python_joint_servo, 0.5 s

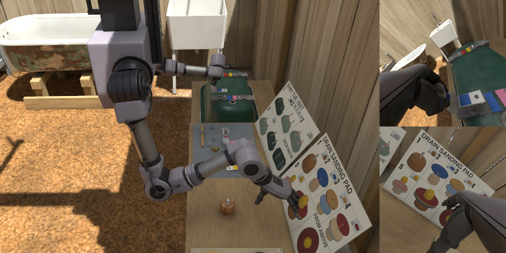R joints 7 12 114 10 -84 5, 500 -321 214, 0 0 -100, 100 0 0, 96, tips 15 -12 123, 26 105 124, 5 106 125, -16 106 122, -40 102 103. L joints -7 41 90 2 -94 109, 332 631 131, 1 5 -100, 29 -96 -5, 12, tips 15 -34 124, 22 -61 125, 5 -61 125, -12 -42 56, -28 -40 51. Torso joints 589. Base. Camera 248 -1081 1111, -3 80 -60, 100 2 -3
right.servo_j([0.121, 0.203, 1.991, 0.175, -1.459, 0.082])
right.gripper.move(0.096)
right.move_thumb(0.015, -0.012, 0.123)
right.move_index(0.026, 0.105, 0.124)
right.move_middle(0.005, 0.106, 0.125)
right.move_ring(-0.016, 0.106, 0.122)
right.move_little(-0.040, 0.102, 0.103)
left.servo_j([-0.125, 0.713, 1.571, 0.043, -1.639, 1.894])
left.gripper.move(0.012)
left.move_thumb(0.015, -0.034, 0.124)
left.move_index(0.022, -0.061, 0.125)
left.move_middle(0.005, -0.061, 0.125)
left.move_ring(-0.012, -0.042, 0.056)
left.move_little(-0.028, -0.040, 0.051)
torso.move(0.589)
base.move(0.000, 0.000, 0.000)

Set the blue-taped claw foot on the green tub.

left.servo_j([-0.111, 0.677, 1.521, 0.002, -1.596, 1.889])
left.gripper.move(0.000)
left.move_thumb(0.020, -0.068, 0.107)
left.move_index(0.020, -0.041, 0.117)
left.move_middle(0.005, -0.042, 0.115)
